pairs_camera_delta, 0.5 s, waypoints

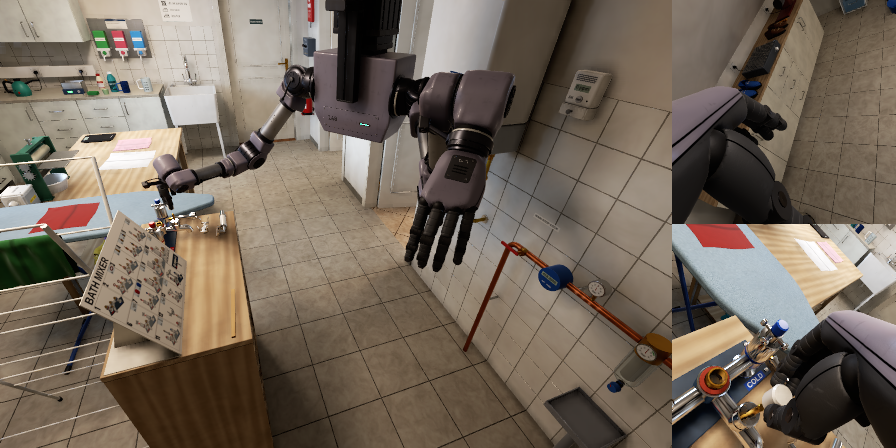R -659 -76 1254, -3 82 57, -63 -45 63, 16, tips 15 31 124, 22 62 126, 5 62 125, -12 42 56, -28 40 51. L 149 21 510, -3 82 57, 51 -47 72, 96, tips 15 12 123, 26 -105 124, 5 -106 125, -16 -106 122, -40 -102 103. Base. Camera 831, 3 -82 -57

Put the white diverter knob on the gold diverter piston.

R: position x=+0 y=+10 z=+6 rotation rx=+1.4 ry=-0.6 rz=+1.0 grip=-15 thumb thumb_x=+1 thumb_y=+12 thumb_z=-3 index index_x=-1 index_y=-7 index_z=-2 middle middle_x=+0 middle_y=-5 middle_z=-2 ring ring_x=+0 ring_y=+0 ring_z=+0 little little_x=+0 little_y=+0 little_z=+0 | L: position x=+0 y=+0 z=+0 thumb thumb_x=+0 thumb_y=+0 thumb_z=+0 | base forward=+0 left=+0 turn_left=+0.0
